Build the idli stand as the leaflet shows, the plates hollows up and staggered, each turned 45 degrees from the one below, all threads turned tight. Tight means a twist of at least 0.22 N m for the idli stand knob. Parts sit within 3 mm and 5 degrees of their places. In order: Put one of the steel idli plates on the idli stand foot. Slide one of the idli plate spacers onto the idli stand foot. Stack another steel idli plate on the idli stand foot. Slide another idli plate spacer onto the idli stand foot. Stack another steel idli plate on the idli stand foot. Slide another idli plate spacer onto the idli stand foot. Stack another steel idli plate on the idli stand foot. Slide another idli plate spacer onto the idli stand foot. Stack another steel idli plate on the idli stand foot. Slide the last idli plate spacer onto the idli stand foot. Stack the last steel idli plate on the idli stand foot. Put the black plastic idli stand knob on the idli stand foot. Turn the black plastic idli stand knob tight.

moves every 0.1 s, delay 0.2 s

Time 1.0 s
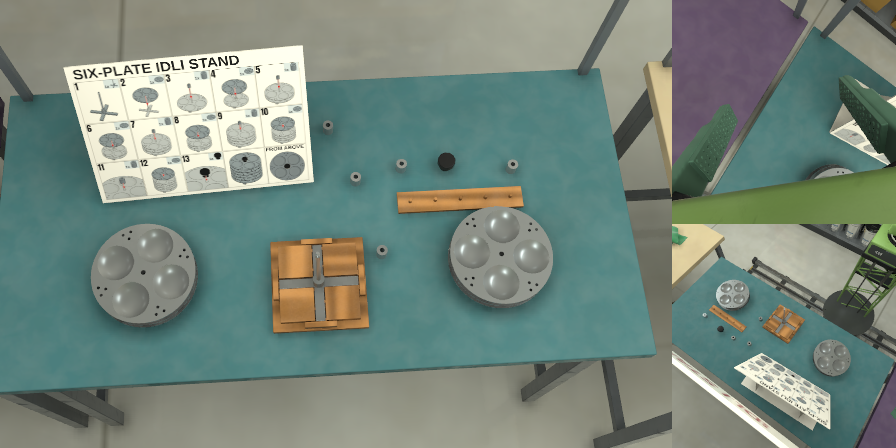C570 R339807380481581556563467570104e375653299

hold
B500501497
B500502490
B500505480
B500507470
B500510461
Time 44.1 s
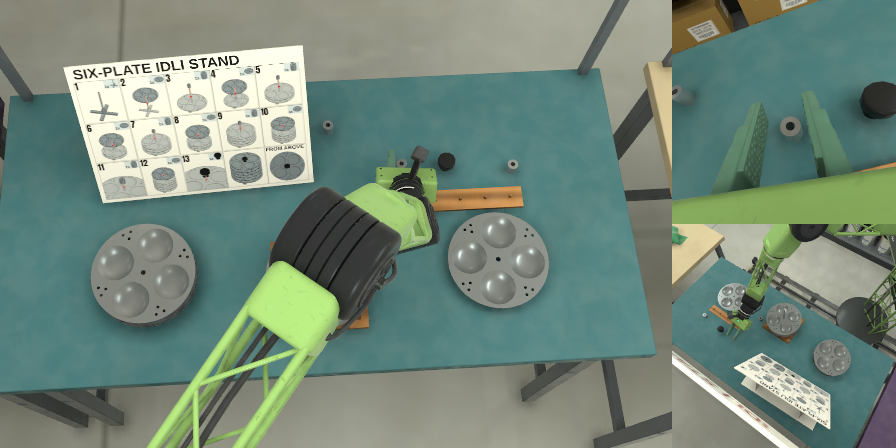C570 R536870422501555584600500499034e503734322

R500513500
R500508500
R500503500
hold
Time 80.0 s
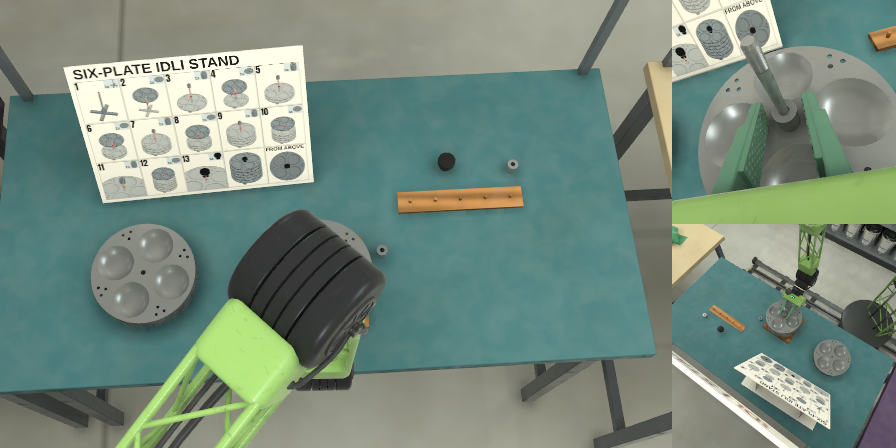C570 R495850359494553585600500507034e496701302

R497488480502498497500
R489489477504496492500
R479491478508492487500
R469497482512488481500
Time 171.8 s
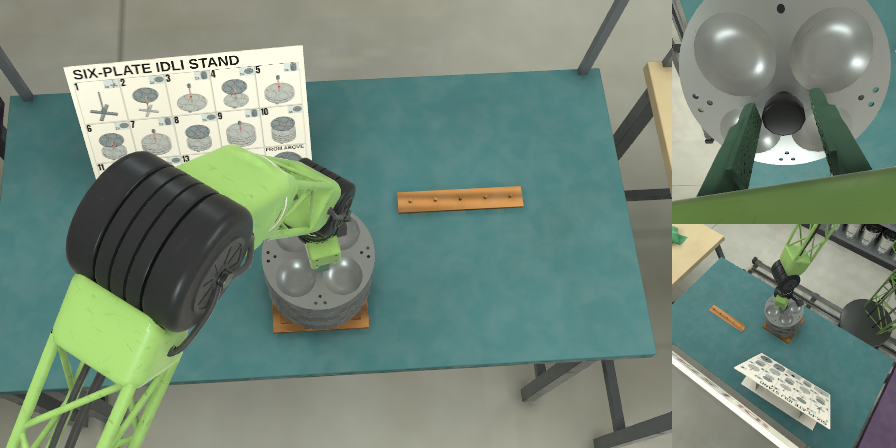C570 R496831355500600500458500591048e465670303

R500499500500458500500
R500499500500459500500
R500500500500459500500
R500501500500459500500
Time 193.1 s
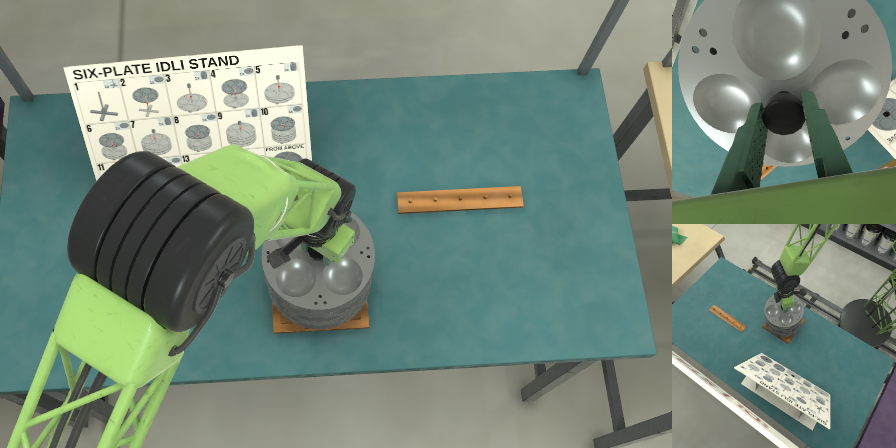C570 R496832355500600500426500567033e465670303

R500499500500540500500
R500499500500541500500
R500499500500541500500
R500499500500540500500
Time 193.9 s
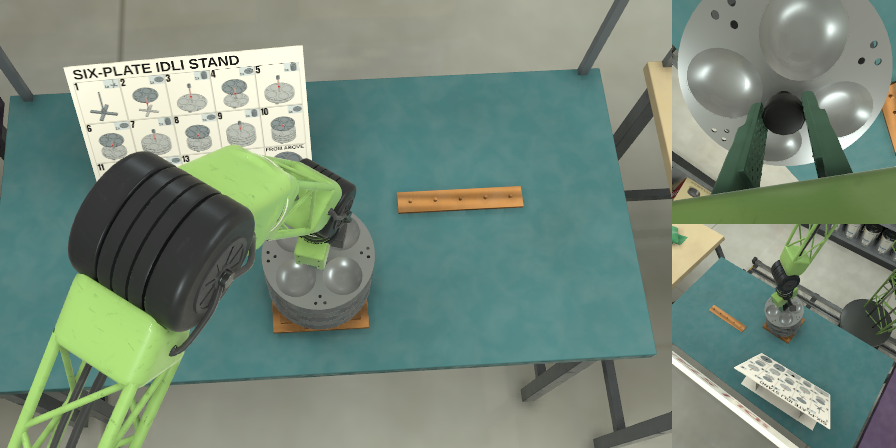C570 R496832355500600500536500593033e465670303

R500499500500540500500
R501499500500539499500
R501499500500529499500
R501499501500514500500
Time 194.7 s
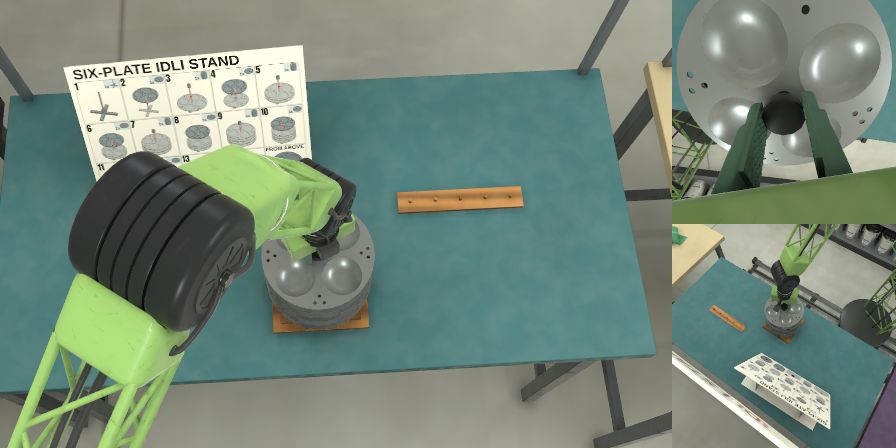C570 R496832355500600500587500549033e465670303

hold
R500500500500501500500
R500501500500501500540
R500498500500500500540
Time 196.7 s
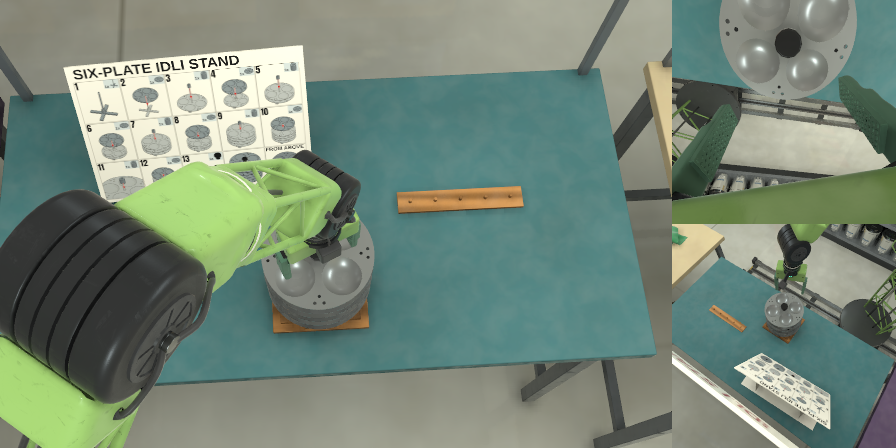C570 R497804345500600500588500547104e459650285

hold
hold
hold
hold
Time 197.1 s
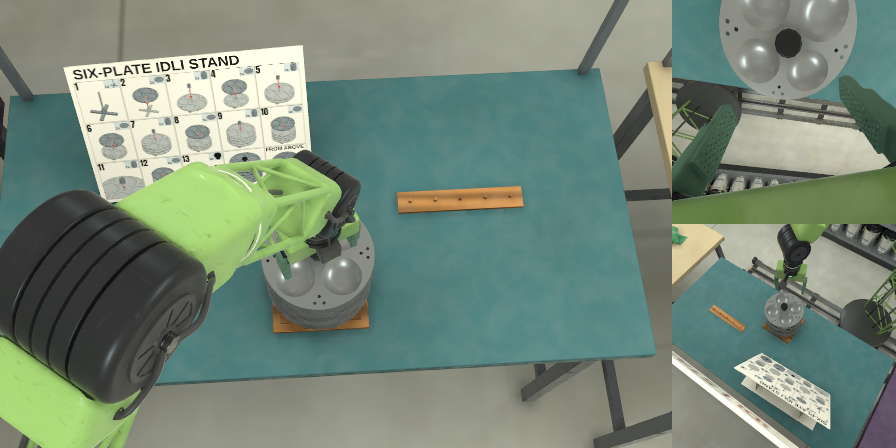C570 R497804345500600500588500547104e459650285

hold
hold
hold
hold
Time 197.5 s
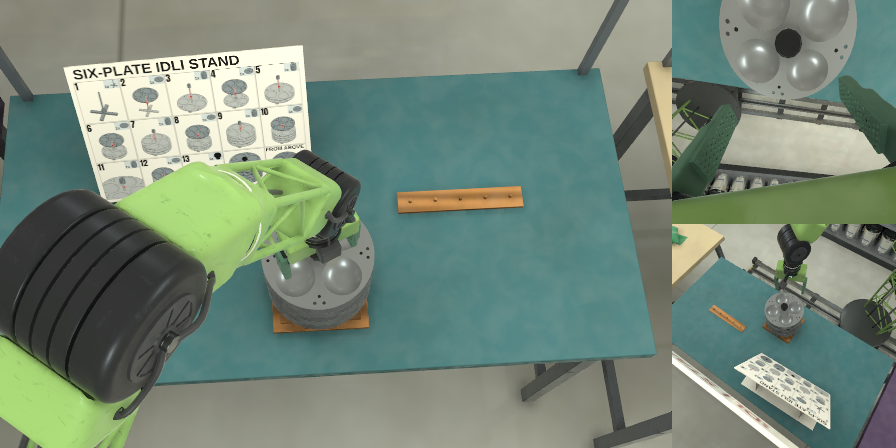C570 R497804345500600500588500547104e459650285

done
